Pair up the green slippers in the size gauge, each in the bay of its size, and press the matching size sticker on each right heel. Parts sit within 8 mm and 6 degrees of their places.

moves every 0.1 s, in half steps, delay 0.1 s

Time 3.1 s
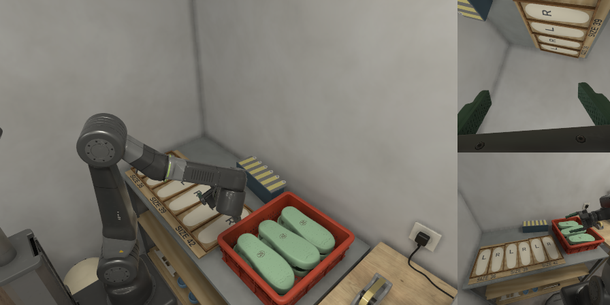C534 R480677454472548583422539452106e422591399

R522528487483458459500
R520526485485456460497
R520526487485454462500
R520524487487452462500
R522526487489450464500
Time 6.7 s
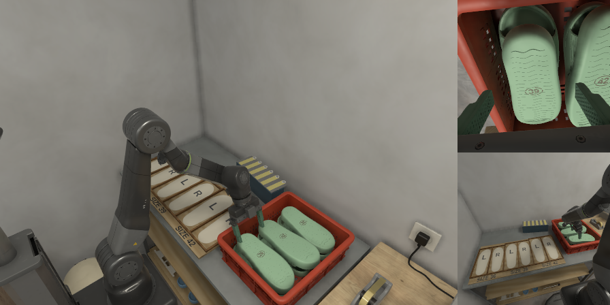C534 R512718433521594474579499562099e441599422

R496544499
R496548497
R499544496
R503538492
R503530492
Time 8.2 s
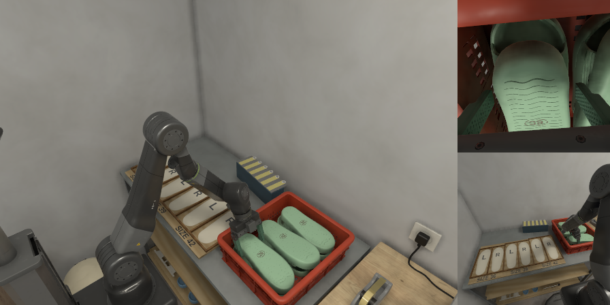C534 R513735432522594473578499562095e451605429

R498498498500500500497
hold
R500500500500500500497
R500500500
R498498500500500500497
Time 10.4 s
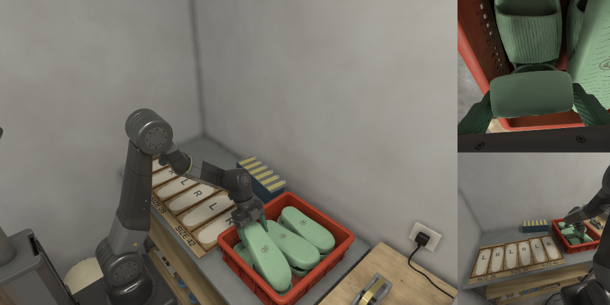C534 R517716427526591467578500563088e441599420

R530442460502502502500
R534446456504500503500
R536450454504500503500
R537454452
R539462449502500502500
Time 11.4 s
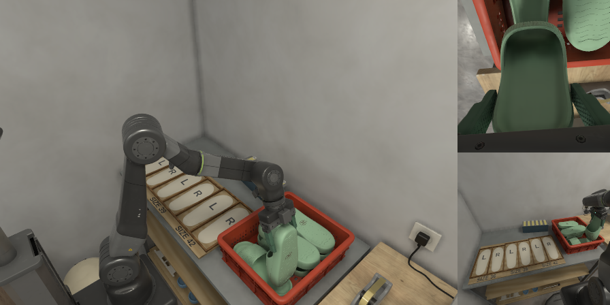C534 R538693401524593470578500563088e443597408

R539466449
R532456456
R525446465
R520442472
R515448480
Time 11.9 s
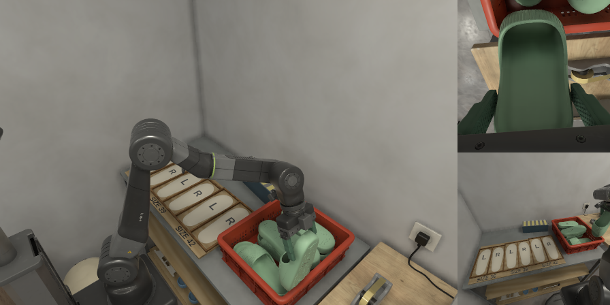C534 R548683387524593470578500563088e448598404

R510460485
R503478492
hold
hold
R498498502
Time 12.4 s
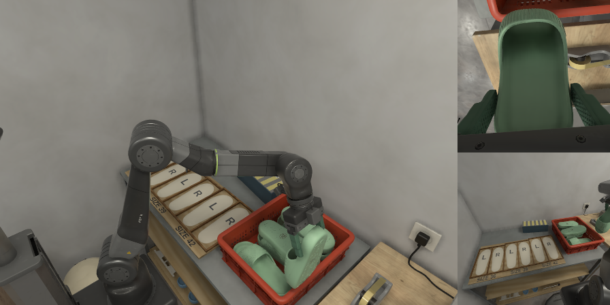C534 R551674384524592470578500563088e448598403

hold
hold
hold
R496498501
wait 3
R479500521506508499494
R460502543510516499500
R441504565514522498500
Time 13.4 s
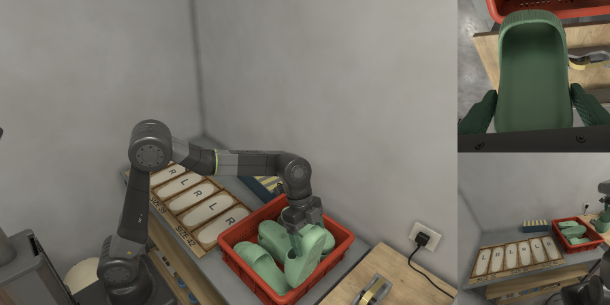C534 R549675386523593471579499561088e447598403

R431506578516526498500
R426508583518528498500
R424508585520528499500
R424508583520530499500
R424508585520530499500
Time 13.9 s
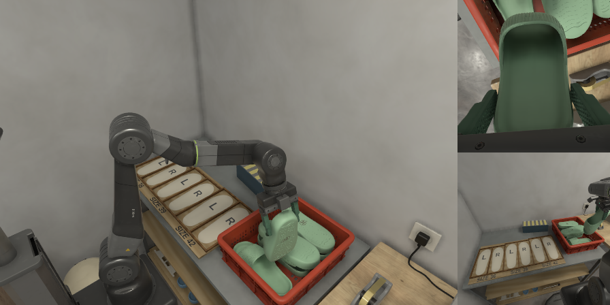C534 R532677406520596481591489539088e434594405

R426508585520528499500
R426508585520528499500
R426508585520530499500
R426508585520530499500
R428508585520528499500
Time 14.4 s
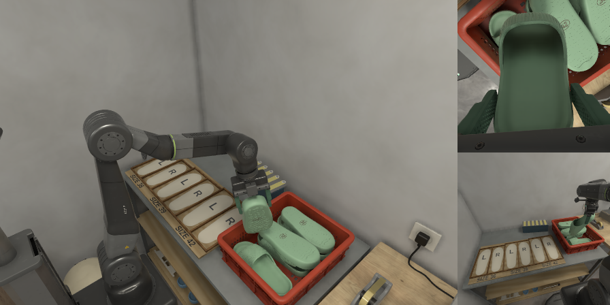C534 R513680429518598493598483510088e421591404

R428508585520528499500
R428508585520530499500
R428508587520530499500
R428508587522528499500
R428508585522528499500
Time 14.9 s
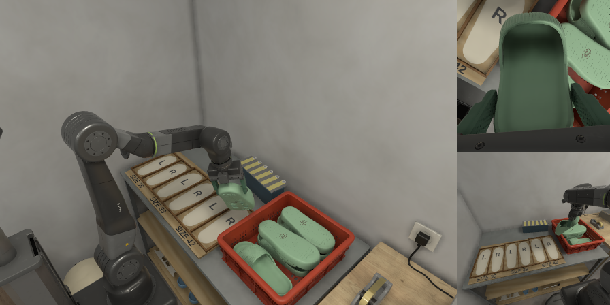C534 R494683452520598505596481480088e412590402

R428510583520528499500
R430512586520528499500
R430514586520526499500
R430516584518526500500
R430518584518524500500
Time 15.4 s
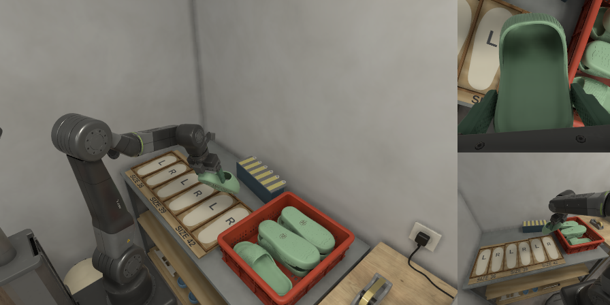C534 R476686475525595517587486453088e409590401

R430522584518522498500
R431524582516522498500
R433526582516522498500
R433528582516520498500
R433532580516520500500
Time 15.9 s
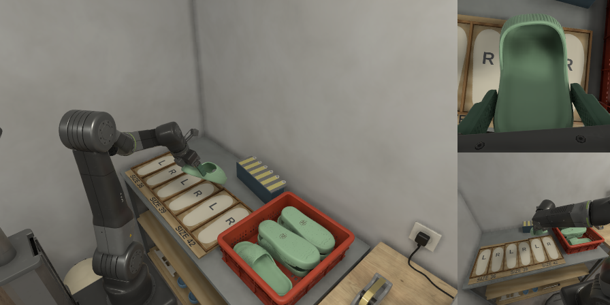C534 R457692498531592524574493433088e409591411

R435536578514518500500
R442542573512516500500
R452550560510510499500
R462554545506506499500
R474546529
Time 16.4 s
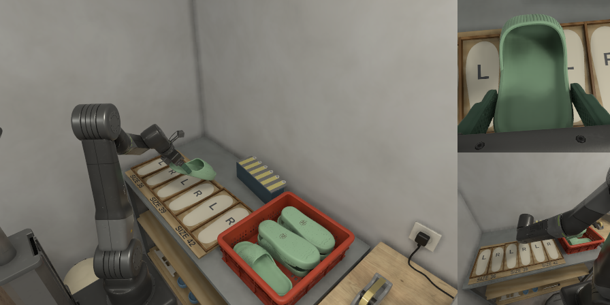C534 R441703517536589529562500422087e406595429

R485534518
R495518507
hold
hold
hold
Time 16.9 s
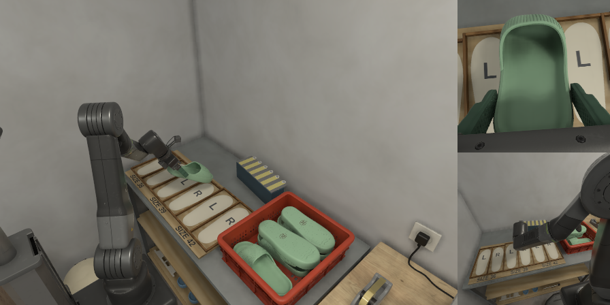C534 R438711522537588529562501421087e405599438

hold
hold
R503498494
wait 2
R502498498
hold
R502500498
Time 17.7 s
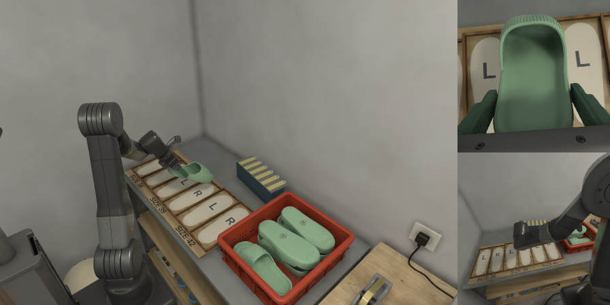C534 R438711522537588529562501421087e405598438

R500518498502500500500
R502540498
R502554498502500500500
R500556498
R495556493
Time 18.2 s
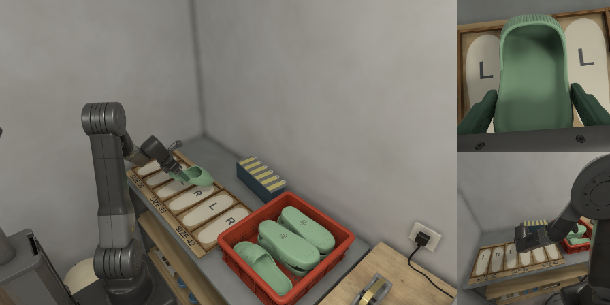C534 R438718522536588530561501421087e406601443

R489556489
R486556486502498502500
R484558484
R486558484
R488558486
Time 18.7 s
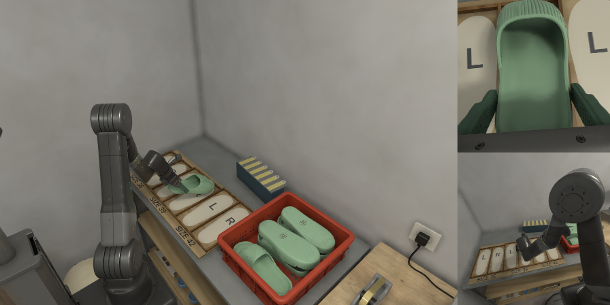C534 R435734520536588531562502422088e406607453

R493550491
R497538494
R499530496
R498526498
R498524498
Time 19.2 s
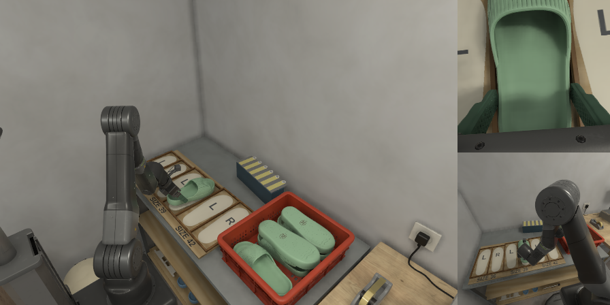C534 R433747518536588531562502422087e409613463

R498522498
R501514496
hold
R500500498
hold
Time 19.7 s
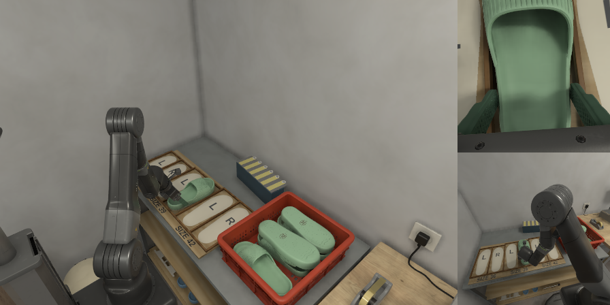C534 R433751518536588531562502422087e410616466

R500500498500500500511
hold
hold
hold
hold
hold
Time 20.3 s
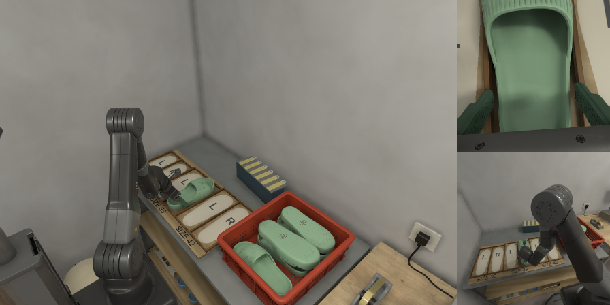C534 R433751518536588530562502422098e410616466

R500472498
R502446498
R511426491498496502500
R524422485492490501500
R544434474486482502500
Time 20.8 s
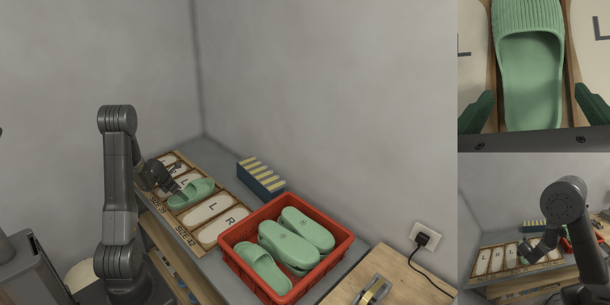C534 R435740517534589530564502423098e408610458

R559454464479476503500
R570468459477472503500
R570474457477470503500
R570474457475470503500
R570474457475470503500
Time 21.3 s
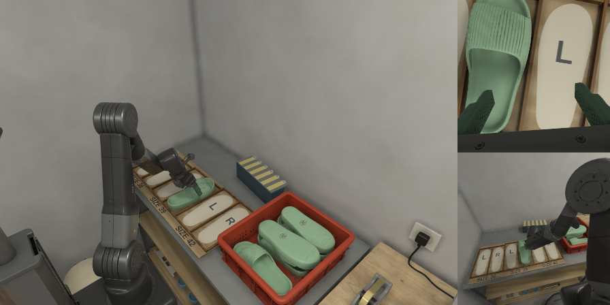C534 R451729507525595521581492441098e413602444

R570476457477470503500
R570474457477470503500
R572474457475470503500
R572476457475472503500
R572476457477472503500
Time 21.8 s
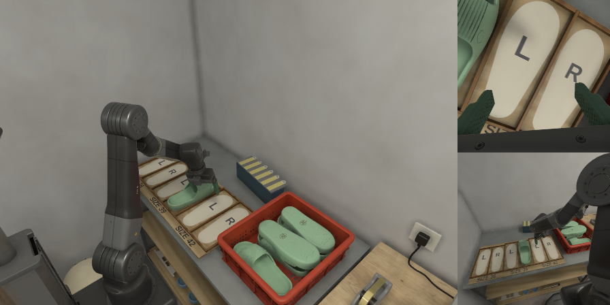C534 R470722496517598507594486469098e421600439

R570476457478470501500
R570480457478470501500
R570484457477470503500
R570486457477472503500
R570488457477472503500
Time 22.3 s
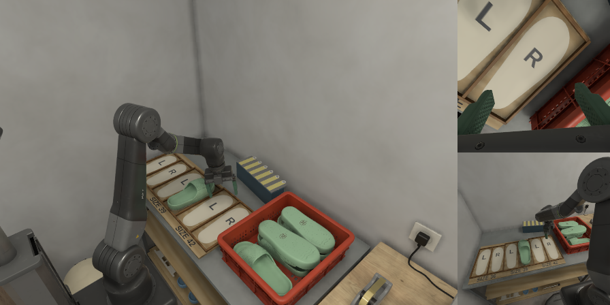C534 R489717485514599491599486499098e430601438

R570492459477470503500
R568496459477470503500
R568498459478470501500
R568500459478470501500
R568502459477472503500
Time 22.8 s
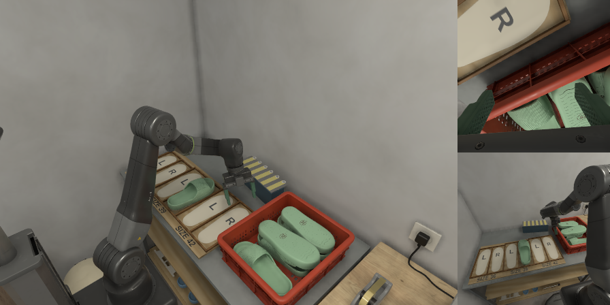C534 R507716474516596475595492529098e440606441

R568504457477472503500
R568506459480470501500
R568506459480470501503
R566510458479472503500
R560514462482476502500
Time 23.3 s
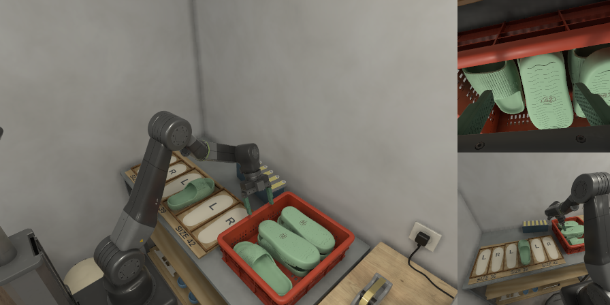C534 R526718463521590461584504555098e451612443

R540522469488484500500
R521522479
R508514489
hold
hold
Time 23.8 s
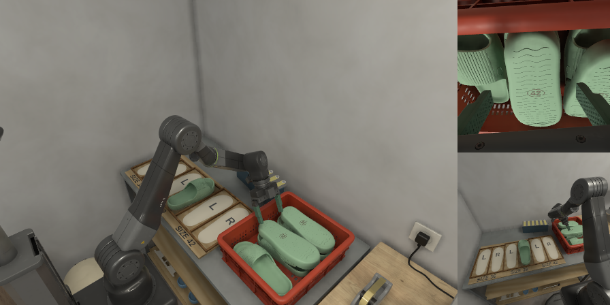C534 R534722457524587457578509562101e458616444

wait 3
R496498499
hold
R496500499
hold
hold
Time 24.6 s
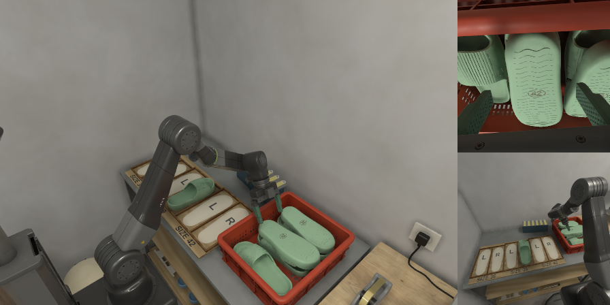C534 R534722457524587457578509562101e458616444

R498518498498498500500
R499536496
R501548494
R501544490500500498500
R502540488
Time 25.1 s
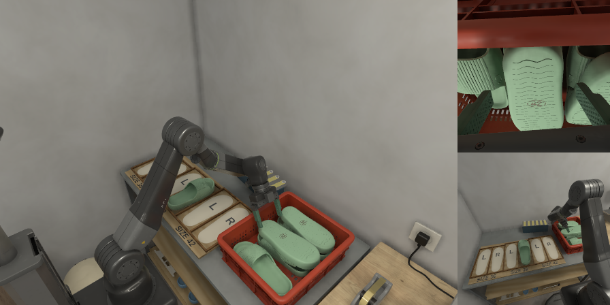C534 R534729457525587456578509562101e460619446

R504532486
R506526487
R506520489
R503510492
hold
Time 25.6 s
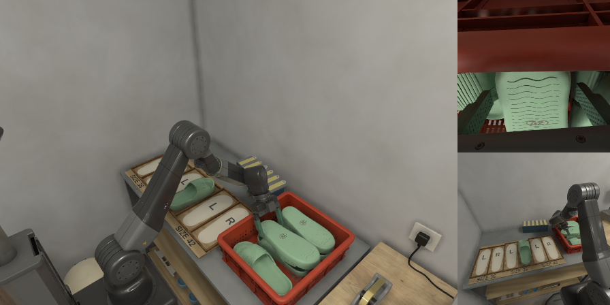C534 R535738453525586456578509562101e464623447

hold
R498498500500500500497
R498498500500500500496
hold
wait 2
R498500498500500500497
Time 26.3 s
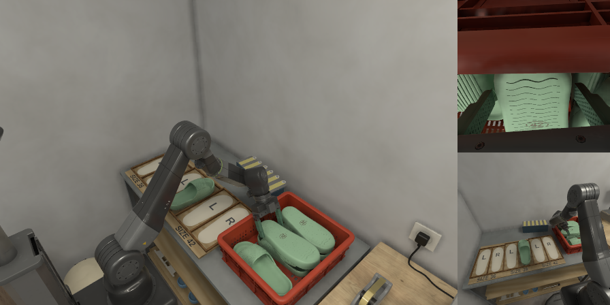C534 R535738453525586456578509562097e465623447

hold
R498498498500500500497
hold
R498498500500500500497
hold
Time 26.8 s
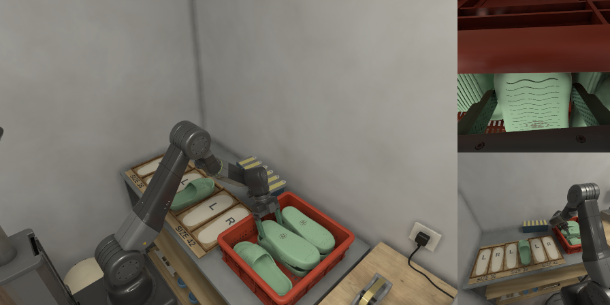C534 R535738453525586456578509562090e465623447

hold
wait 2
R503478496506500499500
R505456493510498497500
R508440487512498498500
R510438485512500500500
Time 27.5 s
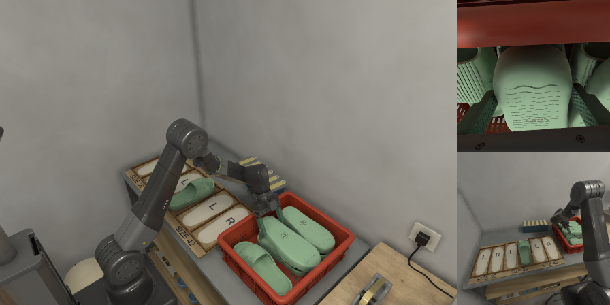C534 R536732452526588461577505563090e463620444

R515436482510500499500
R517434478506500499500
R520432472
R522432469502500500500
R527436465
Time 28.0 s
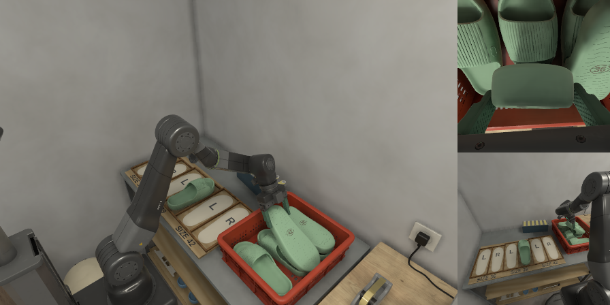C534 R541715446527590467577500563090e458611434

R529442462502500500500
R534446458504500503500
R536450454
R537454452502500502500
R539456453502500502500
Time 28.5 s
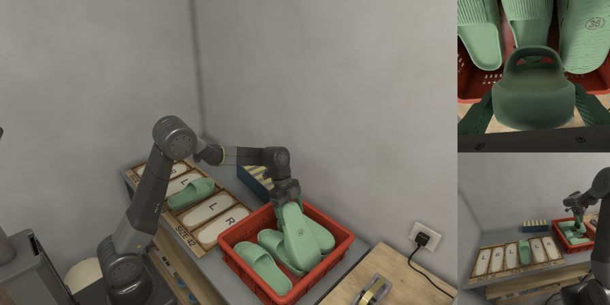C534 R550701435525592469577500564090e457608426

R539460449
R541464447502500500500
R544468445
R544472445
R541470447
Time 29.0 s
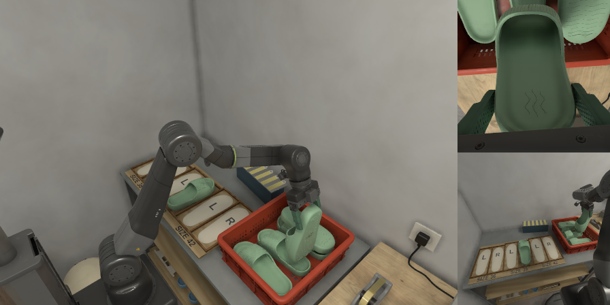C534 R562691421524593471577500564090e462608420

R541464449
R537456452500500500497
R530450460500502500496
R524444469500502498508
R520442474498500498500
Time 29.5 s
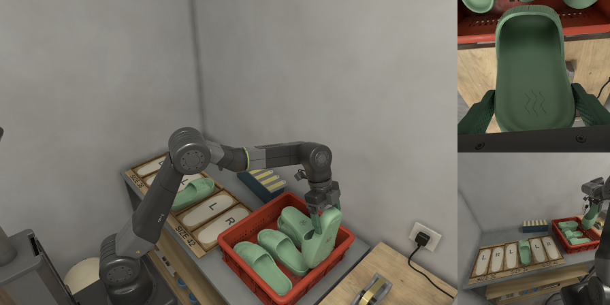C534 R572681408523593471578500563089e468611415

R513450480
R508462485
R503478492500500500500
hold
R498496502
